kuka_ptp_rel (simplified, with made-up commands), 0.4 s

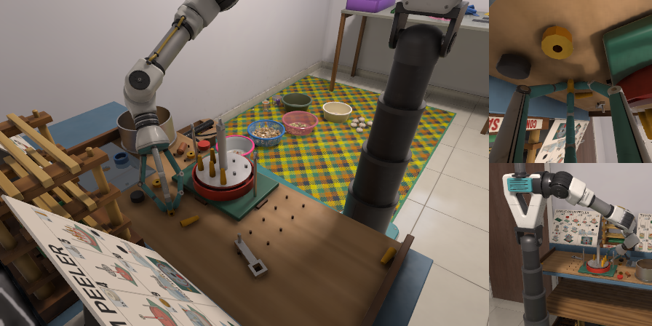R joints 37 51 -61 63 121 -46 -147, 582 -329 28, 32 64 -70, -62 70 35, 15, tips 0 -14 200, 12 7 200, -12 7 200. Torso joints 540. Base. Camera 866 172 567, -60 -53 -60, -65 76 -2

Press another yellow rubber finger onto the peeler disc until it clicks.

PTP_REL {A1 -0.14, A2 -0.36, A3 0.31, A4 -0.65, A5 0.06, A6 -0.26, A7 -0.60}
GRIP(0.0)
SET_thumb({thumb_x 0.0, thumb_y 8.5, thumb_z -3.9})
SET_index({index_x -11.6, index_y -7.6, index_z -5.4})
SET_middle({middle_x 11.8, middle_y -6.6, middle_z -6.1})
